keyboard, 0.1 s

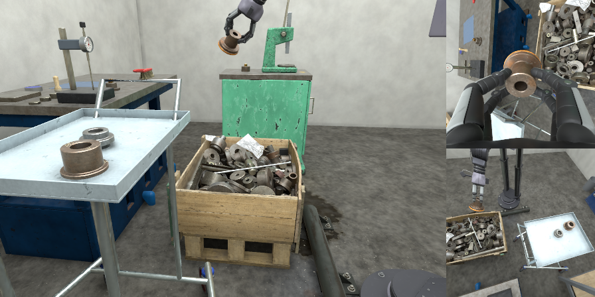R 46 -11 1201, -50 76 42, 84 55 1, 30, tips 19 -22 146, 18 24 146, -18 27 146, -18 -26 146. Camera 868, 0 36 93, 100 1 0

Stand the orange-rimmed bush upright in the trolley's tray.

> a16 f4 s16 k1 q1 l1 x15
